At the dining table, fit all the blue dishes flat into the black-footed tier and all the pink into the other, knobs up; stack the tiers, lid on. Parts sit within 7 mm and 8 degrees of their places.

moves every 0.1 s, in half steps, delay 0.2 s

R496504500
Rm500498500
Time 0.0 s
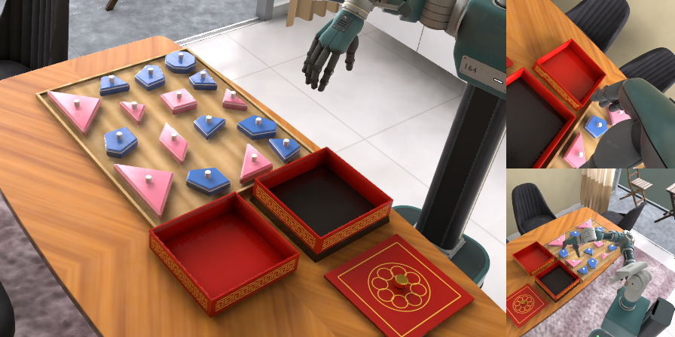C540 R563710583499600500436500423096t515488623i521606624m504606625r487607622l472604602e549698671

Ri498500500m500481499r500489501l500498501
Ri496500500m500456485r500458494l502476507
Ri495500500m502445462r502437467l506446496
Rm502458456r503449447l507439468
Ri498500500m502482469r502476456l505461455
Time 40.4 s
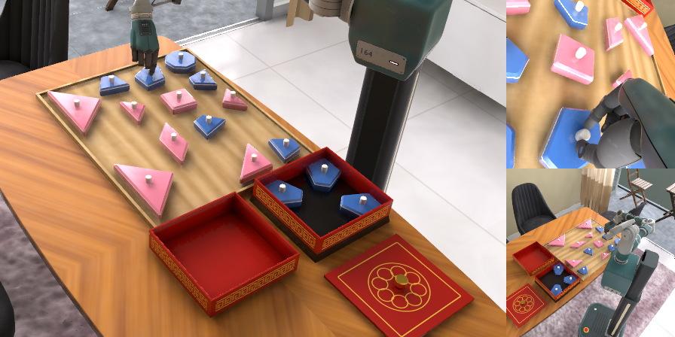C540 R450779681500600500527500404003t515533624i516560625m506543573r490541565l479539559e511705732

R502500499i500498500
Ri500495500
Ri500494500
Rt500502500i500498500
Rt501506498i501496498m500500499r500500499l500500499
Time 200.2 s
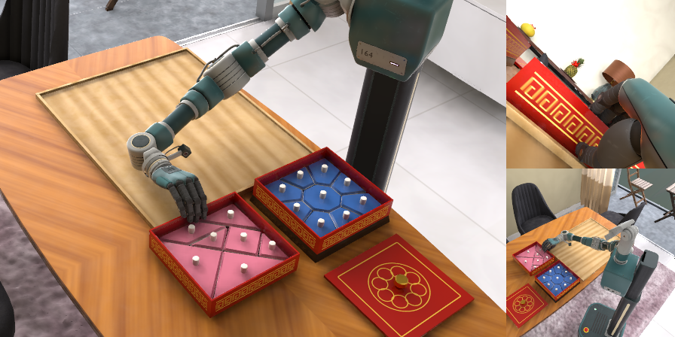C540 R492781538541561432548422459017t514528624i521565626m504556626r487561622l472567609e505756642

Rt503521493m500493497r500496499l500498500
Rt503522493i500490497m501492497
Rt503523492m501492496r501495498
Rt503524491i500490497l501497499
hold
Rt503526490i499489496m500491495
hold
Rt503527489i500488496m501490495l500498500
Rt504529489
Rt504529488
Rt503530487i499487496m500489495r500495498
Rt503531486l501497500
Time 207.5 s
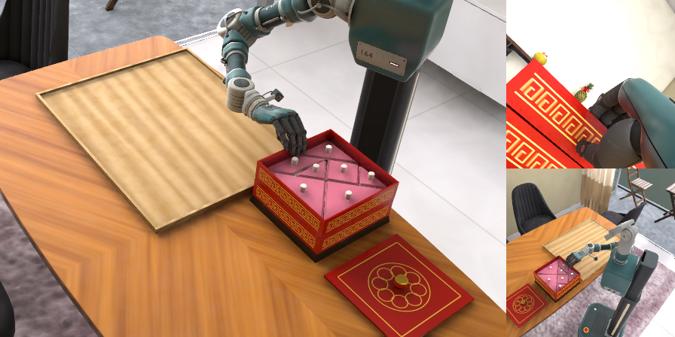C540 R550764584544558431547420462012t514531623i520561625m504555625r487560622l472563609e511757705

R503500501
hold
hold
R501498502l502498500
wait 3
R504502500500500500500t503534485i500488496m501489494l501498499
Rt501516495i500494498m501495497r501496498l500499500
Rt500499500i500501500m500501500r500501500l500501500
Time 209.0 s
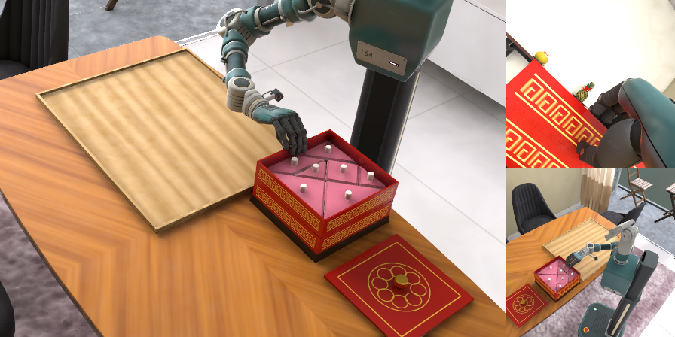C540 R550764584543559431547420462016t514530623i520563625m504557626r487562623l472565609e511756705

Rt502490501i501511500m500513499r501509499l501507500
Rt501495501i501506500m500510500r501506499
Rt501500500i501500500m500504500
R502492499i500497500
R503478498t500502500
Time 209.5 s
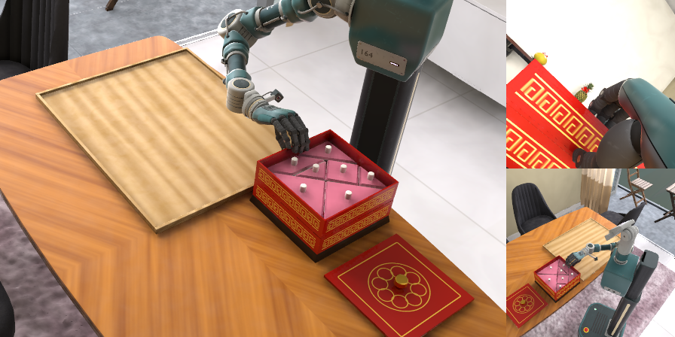C540 R550764584544558431547420462037t515520624i521574625m504570625r487572622l473573609e511757705

R503456498
R503436501
R503430498501500502500e455448493
R507440493e455448486
R520458475507500503500e455460463
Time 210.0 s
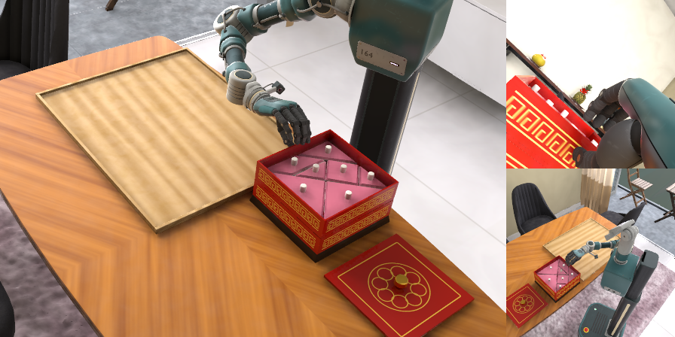C540 R550756584544558431547420462034t515522624i521571625m504571625r488572621l473573609e507753704

R535476454513500509500t500499500i500501500m500501500r500501500l500502500e451470432
R542488440516500511500t500494500i500506500m500506500r500506500l500507500e450474408
R548494434516500511500l500506500e461482395
R550496430519500511500e473494384
R556496421521500515500e492510365
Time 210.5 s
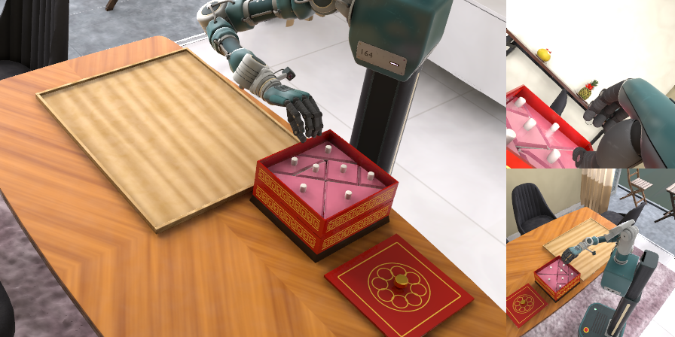C540 R556746576541566437551426456037t515521624i521573625m504573625r488574621l472576610e495744691

R562498412524502515500
R568498406525502517500
R567498405527502516500
R567498405528500518500
R568498406526500519500
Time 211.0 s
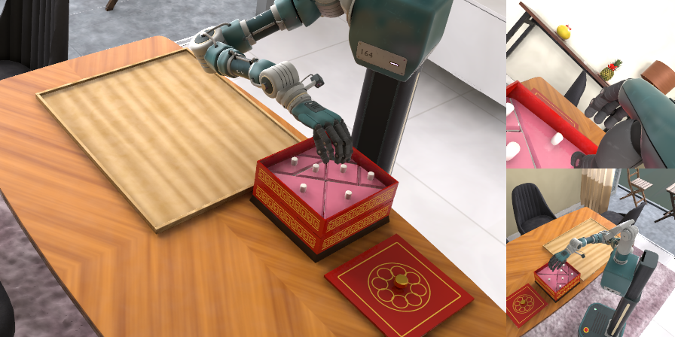C540 R570746555531582452559443443045t515517624i521577625m504577625r488578621l472579609e495747654

R571498407525500517500
R571500407525500517500
R571502407525500517500e575426376
R569504408525500517500
R566514410525500517500
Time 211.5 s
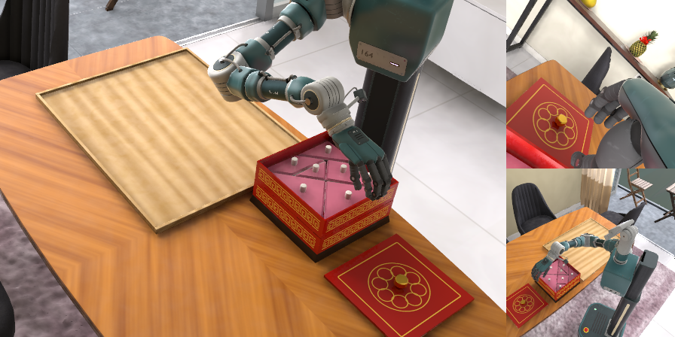C540 R586746530518595473566468432045t515517624i521577625m504577625r488578621l472579609e510739616

R566532414525500517500e606426413
R559558429521500515500e594426432
R546576442515500512500e582444454
R528588463509500506500e563474472
R518586479504500502500e541492486
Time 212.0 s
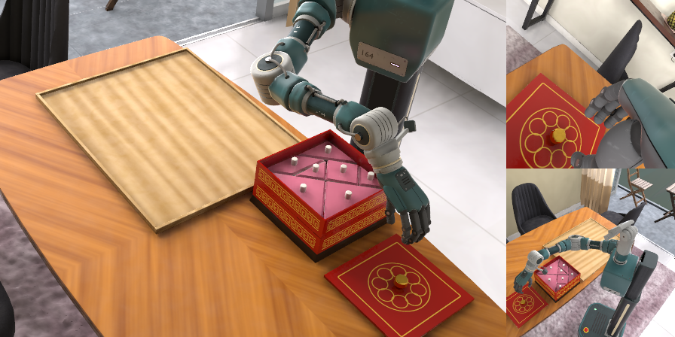C540 R601752508503600496569495428045t515517624i521577625m504577625r488578621l472579609e534720591

R506570491501500502500e525506494
R503548498e513512499
R503526501
hold
hold
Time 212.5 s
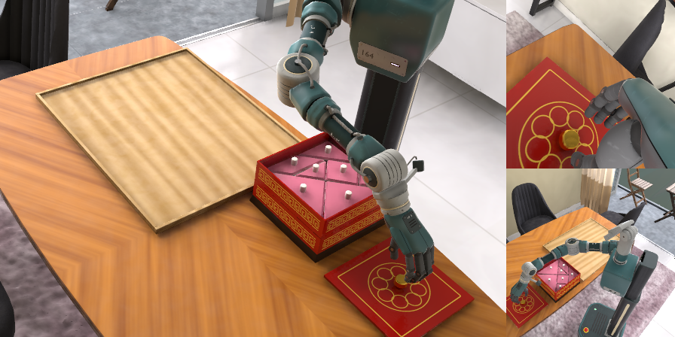C540 R605772502500600501569501427045t515517624i521577625m504577625r488578621l472579609e544719588

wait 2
R499502503
R498502504
R496500505
R498500504
hold
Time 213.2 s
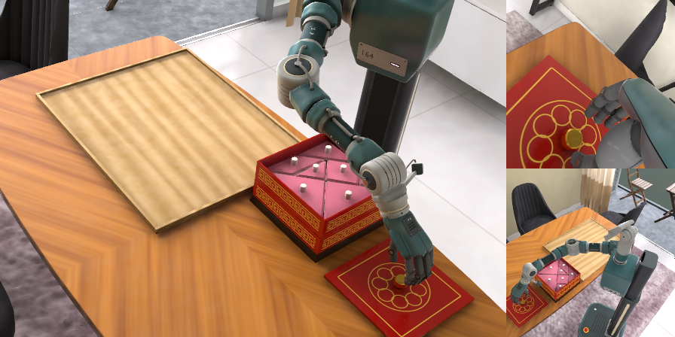C540 R605772502500600501569501427045t515517624i521577625m504577625r488578621l472579609e544720588

hold
R503510501
R504522500
R504534500
R503542498497500499500t500501500i500499500m500499500r500498500l500499500
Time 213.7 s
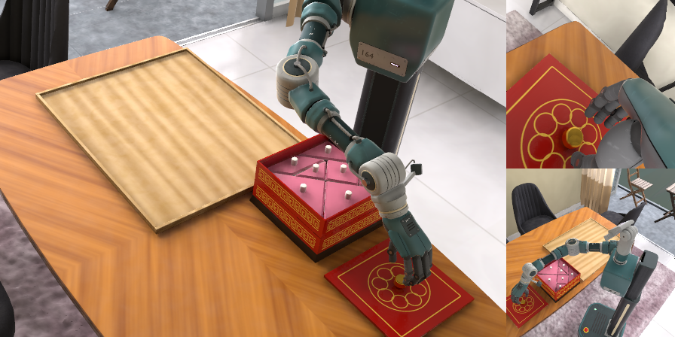C540 R605774502500600501569501427045t515517624i521577625m504577625r488578621l472579609e545721588

R503544501t500506500i500498500
R501540502t500503500m500498500
R501530502500500500500i500499500m500499500r500496500l500496500
R501520502t500505499i500497500m500498500r500497500
Rt500499500i500501500m500501500
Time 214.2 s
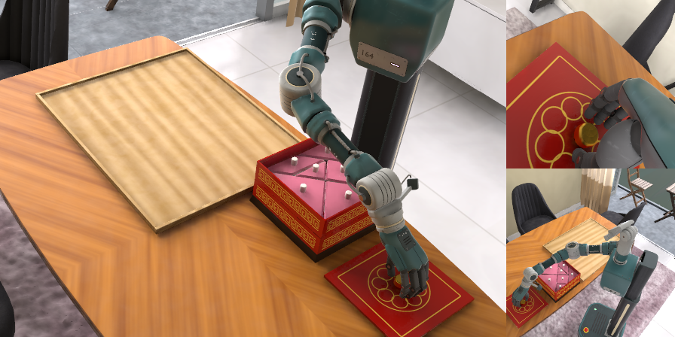C540 R605783502500600500569500427040t515520624i521575625m504576625r488576621l472578609e546726588

Rt500504500i500498500m500499500
R499502503t501508499i500496500m500498500r500496500l500497500
Rt501512498i500494499m500496499
Rt501511497i500494499m500496499r500496500l500496500
Rt500509498i500494499m500496499r500497500l500496500
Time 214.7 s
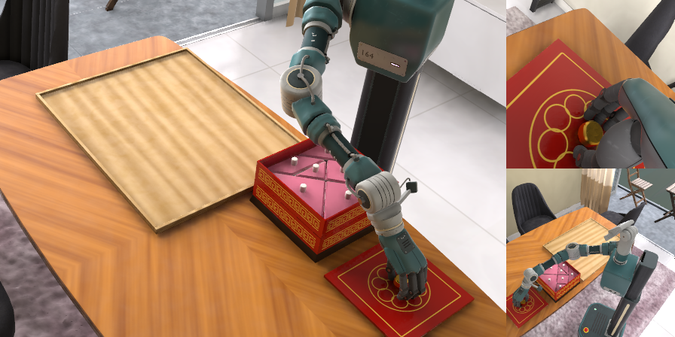C540 R605785502500600500569500427030t516527624i521571625m504573625r488570621l472573609e547727589

Rm500497500r500497500
Rt500504500i500497500
Rt500501500i500499500r500498500l500498500
Rt499500500
R500502500t500502500r500498500l500498500
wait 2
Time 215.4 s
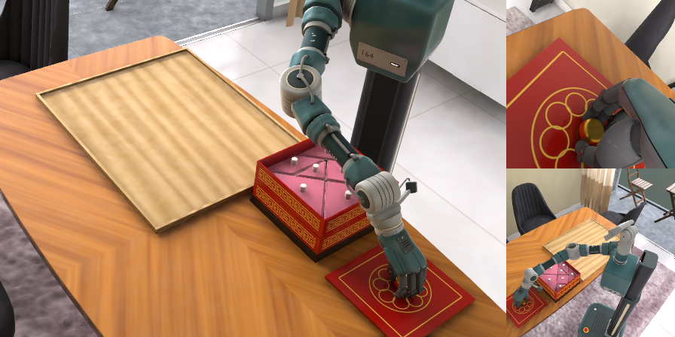C540 R605785502500600500569500427024t516529623i521568625m504569624r488566621l472568609e547727589

Rt500504499i500498500m500499500
Rt500505499i500497500
Rt500506498
Rt500508498i500496499m500498500
R501500502t500509497i500495499
R501496502501500502500
R501484502t500510498i499494499m500498500r500499500l500498500
R501470502
R501448502t501509498m500496499
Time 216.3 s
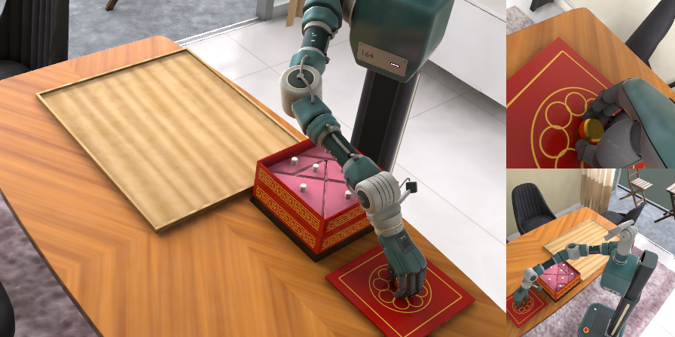C540 R605785502500600500569500427022t516531623i521568625m504568625r488565621l472567610e547727589

R501426502i500492499r500498500e487452491
R501404502e486440493
R501394502e490436492
R498398508t501511497m501496499r500499500l500498500e484442498
R492412517e476452504
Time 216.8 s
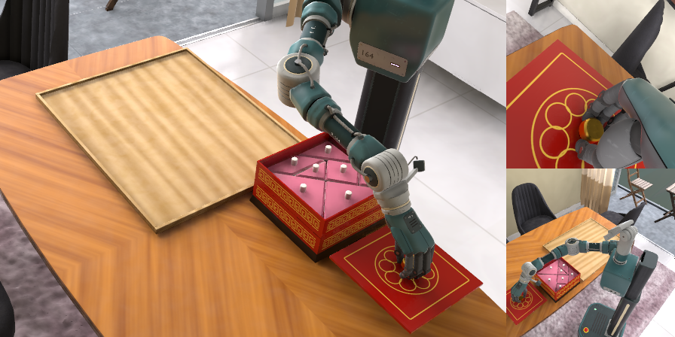C540 R605767502500600500569501427021t516531624i521568626m504567625r488562621l472565609e544718587

R474432538e451460513
R460452559e423464528
R444474579e401468545
R437490591500498500500e397478554
R436498596500498500500
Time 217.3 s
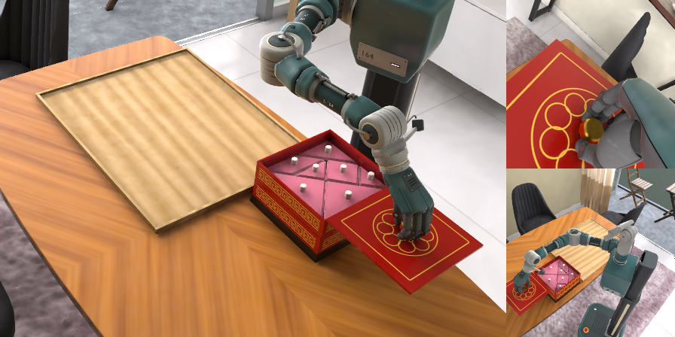C540 R599748511499600500569500427021t516532624i521568626m504567625r488562621l472563609e533707590

R436500596
R436502596
R438502595
R436502593e428492580
R439502589
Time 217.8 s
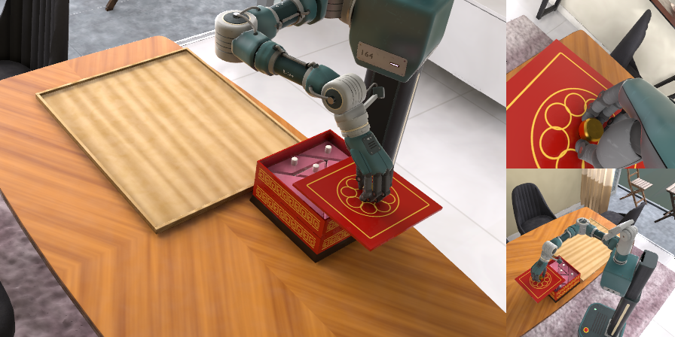C540 R580747538500600499569500428021t516531624i521568626m504567625r488561621l472563609e504705611

R445502581
R456504569
R469506548
R482508531
R493506514t502511497i499492498
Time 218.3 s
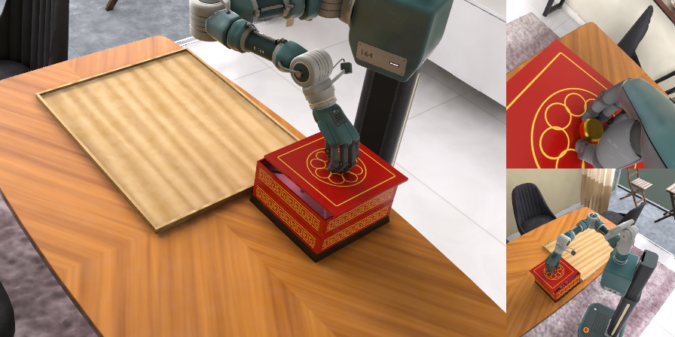C540 R567748558500600500569500428021t516531624i521568626m504567625r488561621l472563609e491706631

hold
hold
hold
hold
hold
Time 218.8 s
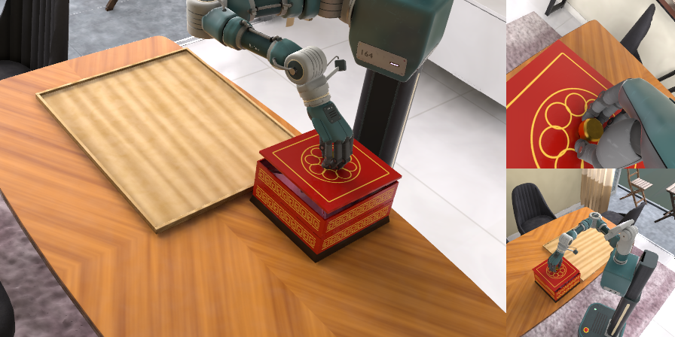C540 R566749560500600500569500428021t516531624i521568626m504567625r488561621l472563609e490706633

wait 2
R504504502
R502506503501500497500
R502510506
R500512507501500494500
R500516507
R500518504501500497500
R502518503
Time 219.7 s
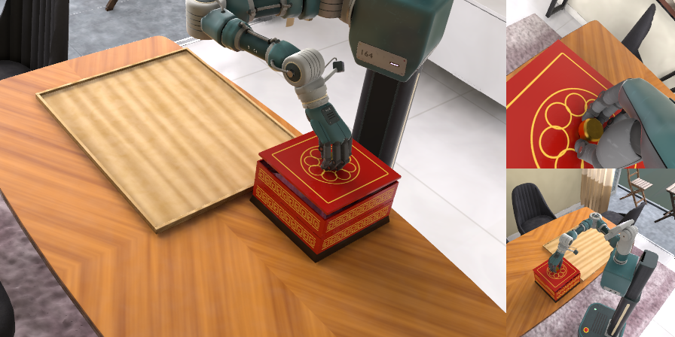C540 R566751561502600501569499428021t516531624i521568626m504567625r488561621l472563609e489708634

R504516502
R503512501
R503508501
hold
hold
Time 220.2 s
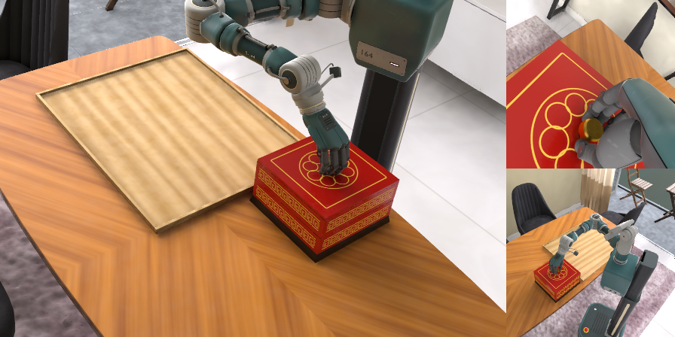C540 R566755561504600501569498428021t516531624i521568626m504566625r488561621l472563609e489711635

R503500501
hold
Ri500491498m500498500r500499500
hold
R503502501t501507499i500494499m500499500
Rt500501500i500499500m500500499r500501500
Rt500499500i500501500m500501500r500502500l500501500
Rt500498500i499502500m500502500r500503500l500502500
Rt500498500i499502500m500502500r500503500l500503500
Rt500497500i500503500m500503500r500503500l500503500
Rt499490500i500507500m500508500r500511500l500510500
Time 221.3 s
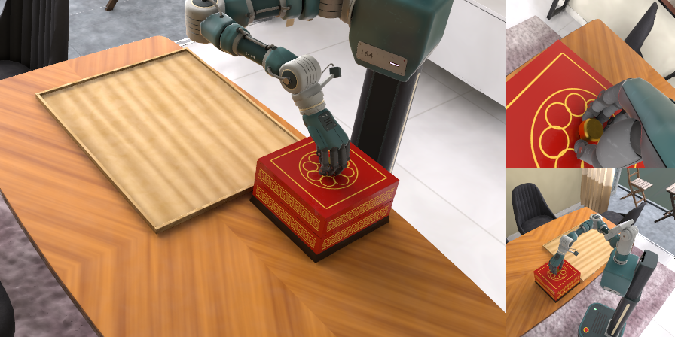C540 R566755561504600501569499428023t517530624i521569626m504567625r488562621l472564609e489711635

Rt499485500i500510499m500512499r500511500l500513500
Rt499484500i500507499m500509500r500511500l501512500
Rt499487500i500502500m500503500
Ri500499500m500498500
Ri500498500m500498500
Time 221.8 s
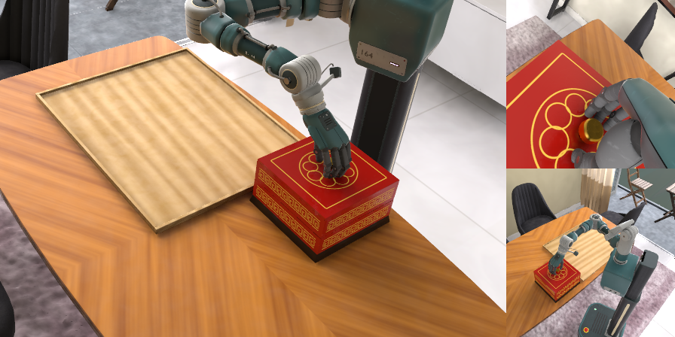C540 R566755561504600501569498428046t516517624i521579625m504579625r488575621l472578610e489711635

R503498501t499492499i500505500m500505500r500506500l500506500
R503488501t499486499i500511500m500511500r500512500l500508500
R501470502t500487500i500515500m500515500r500515500l500511498
R499446503t501495501
R492430510t501501501l500506498
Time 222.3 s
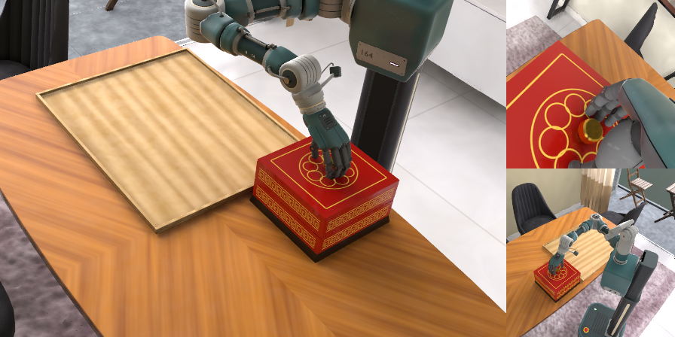C540 R566754561504600501569499428064t514504624i521583626m504583625r488583622l472586610e489710635

R480426520l500503499
R462438534l500502499
R443454548e476478573
R433472558e475484590
R434486557l500499500
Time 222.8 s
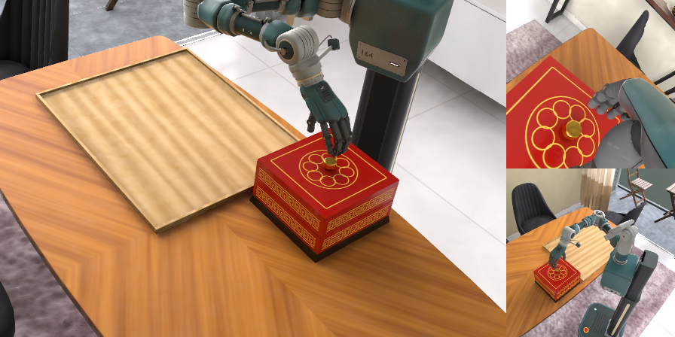C540 R559736566503600501569498428078t515500624i521593625m504593625r488594621l473594607e485702644

R445494547l500499501
R460498533l500499501
R475502521
Rl500501500
hold
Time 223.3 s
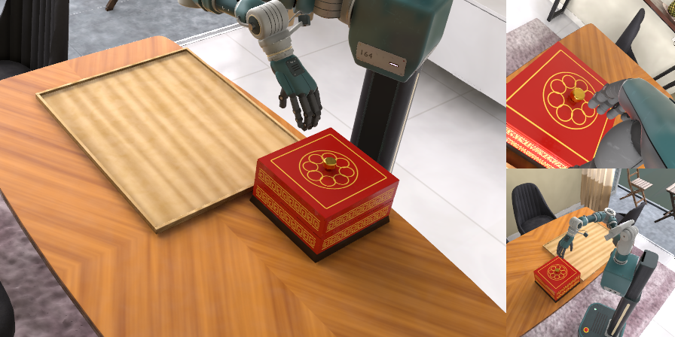C540 R545733578504600501569498428078t515500624i521593625m504593625r488594621l472594607e482702660

hold
hold
hold
hold
hold
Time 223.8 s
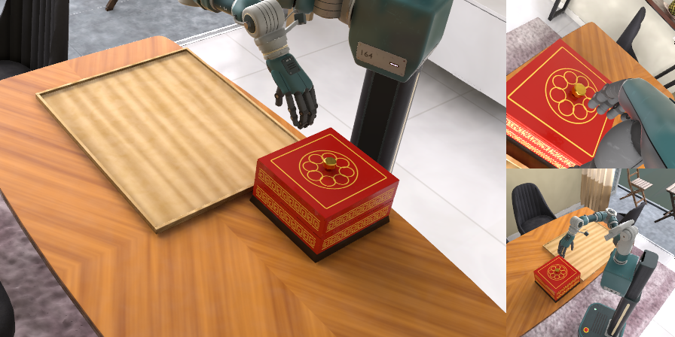C540 R544733579503600501569499428078t515500624i521593625m504593625r488594621l472594608e482703662

hold
hold
hold
hold
hold
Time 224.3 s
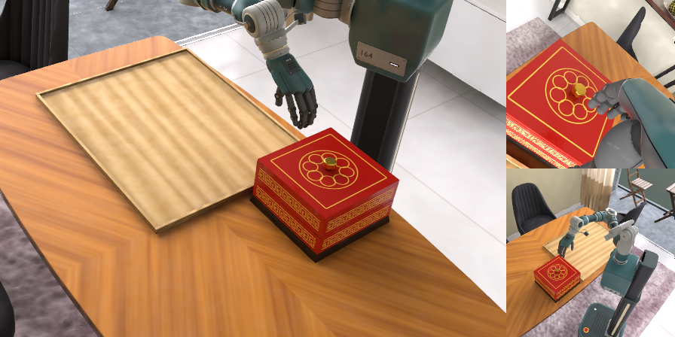C540 R543733579503600501569499428078t515500624i521593625m504593625r488594621l472594608e482703662

done
